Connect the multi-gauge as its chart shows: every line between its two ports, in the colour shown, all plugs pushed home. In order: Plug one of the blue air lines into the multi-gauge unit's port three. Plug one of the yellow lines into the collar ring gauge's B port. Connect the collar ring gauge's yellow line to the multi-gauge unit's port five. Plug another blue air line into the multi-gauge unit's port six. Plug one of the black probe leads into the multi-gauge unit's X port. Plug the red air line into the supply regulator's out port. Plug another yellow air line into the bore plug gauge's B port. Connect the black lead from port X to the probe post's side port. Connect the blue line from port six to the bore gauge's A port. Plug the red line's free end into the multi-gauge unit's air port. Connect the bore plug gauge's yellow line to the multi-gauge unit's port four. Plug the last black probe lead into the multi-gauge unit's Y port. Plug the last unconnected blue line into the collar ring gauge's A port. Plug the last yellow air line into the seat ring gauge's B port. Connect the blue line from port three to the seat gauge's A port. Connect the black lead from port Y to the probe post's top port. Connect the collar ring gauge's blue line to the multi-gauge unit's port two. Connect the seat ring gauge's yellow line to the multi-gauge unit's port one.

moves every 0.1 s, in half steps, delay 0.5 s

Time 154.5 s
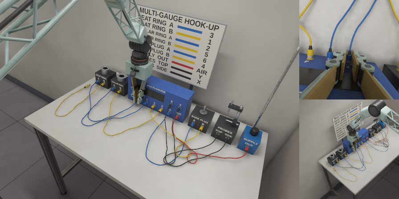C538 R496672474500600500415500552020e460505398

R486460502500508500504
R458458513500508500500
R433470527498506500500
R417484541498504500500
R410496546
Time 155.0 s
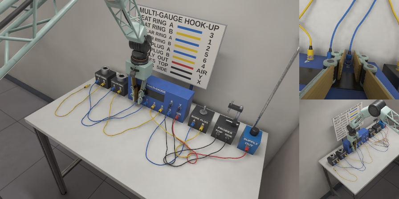C538 R495671474500600500415500553022e459504398

R408502548500502500500
R408502548
R408500546500502502500
R408500546500502502500
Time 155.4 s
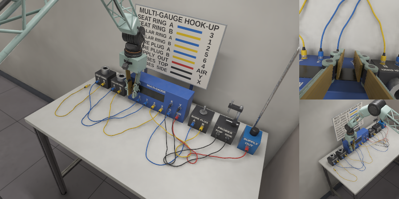C538 R485663478500600500418500557027e453498398

R408500548502502502500
R408500546502502502500
R410502546
R408502548502502500500
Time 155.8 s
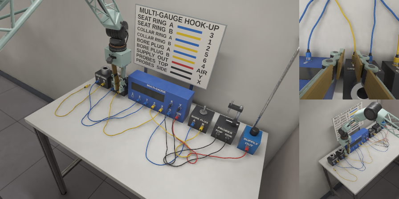C538 R465663489501600500419501559027e440500404

R408500548
R410500546502502502500
R414502545502502502500
R425500540
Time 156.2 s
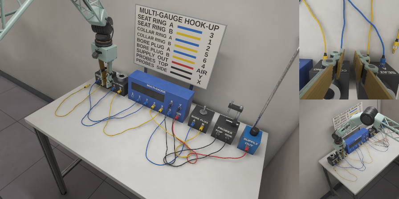C538 R445663499500600499420501560027e428504409

R442502530
R466500518
R485500508
R496500502502502502500
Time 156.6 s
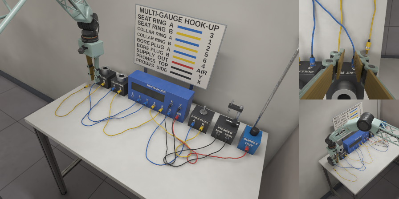C538 R425663510501600499421501562027e415510414

hold
hold
R493514489
R484530480
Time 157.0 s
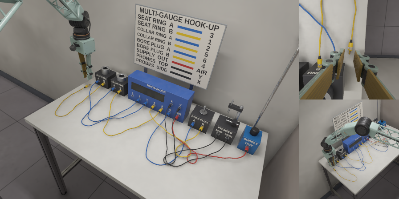C538 R414663516501600499421501562027e407515417

R482546480
R488552485
R495550491
R498540496
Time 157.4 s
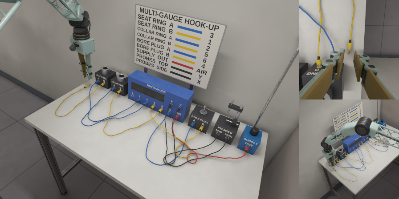C538 R414663516500600500422500562027e407515417

R500526500
R500518502
hold
hold
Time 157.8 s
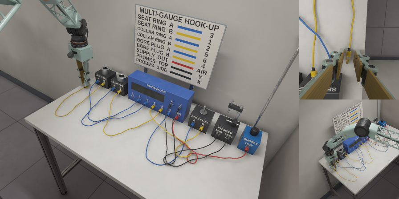C538 R411674512500600499422500562027e405517418

R500500498500500500490
R500500498500500500474
R500500500
hold
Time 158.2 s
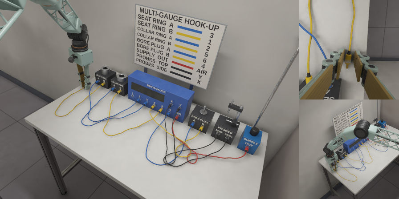C538 R411679512500600499422500562026e405522419

hold
hold
hold
hold
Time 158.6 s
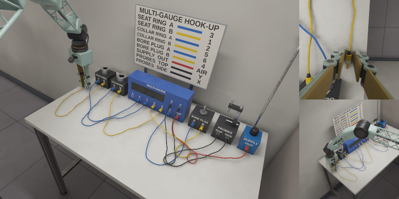C538 R411679511500600500422500562017e405521419

R506480497
R517458490500498500500
R539438478500496500500
R562436469500496500500
R581456457498496502500
R592482448496496502500
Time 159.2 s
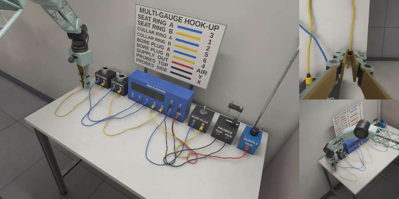C538 R411679511500600500422500562013e405521419

R599500447496496500500
R599500447498496500500
R599498445498496498500
R599500445498496498500
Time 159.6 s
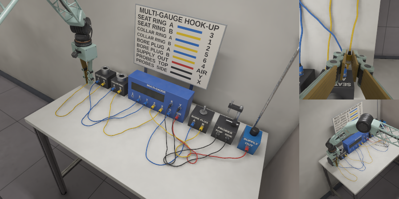C538 R421666506500600502420499560013e410509414

R599498447496496498500
R599498447496494498500
R599502447
R596502448498496498500
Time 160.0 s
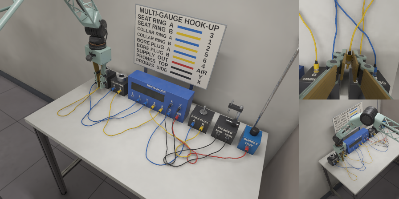C538 R442665494499600501418499558013e424502409

R581508461
R563518477498496498500
R539528494
R521534506
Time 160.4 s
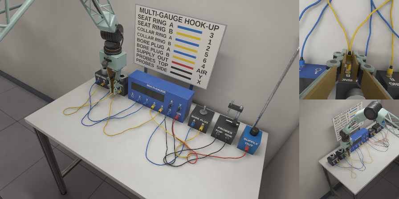C538 R464665482500600500416499554013e437497403

R507524509500500498500
hold
hold
hold
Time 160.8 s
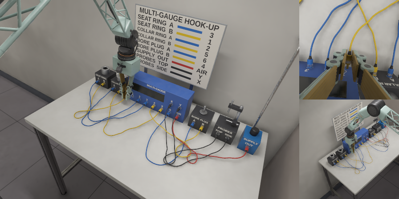C538 R480668474499600500415499552013e449497399

hold
R504498504
R507500509
R509500513
